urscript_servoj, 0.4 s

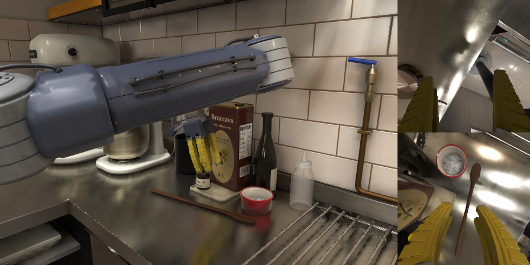R joints 106 53 -117 99 -125 108 -64, 574 -432 132, -8 -26 -96, -95 30 -1, 49. L joints 115 54 -94 132 -105 113 -142, 400 250 283, 0 0 -100, -4 -100 0, 110. Camera -278 -540 453, 96 16 -24, 16 -99 -1
servoj([1.8585, 0.9172, -2.0349, 1.7200, -2.1786, 1.8916, -1.1110]) # right
rq_move(141) # right
servoj([2.0140, 0.9498, -1.6411, 2.3075, -1.8271, 1.9691, -2.4732]) # left
rq_move(0) # left

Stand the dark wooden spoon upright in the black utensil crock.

servoj([1.6779, 1.0951, -1.8972, 1.7723, -2.0828, 1.6373, -0.9791]) # right
rq_move(139) # right
servoj([2.0141, 0.9492, -1.6418, 2.3069, -1.8275, 1.9700, -2.4741]) # left
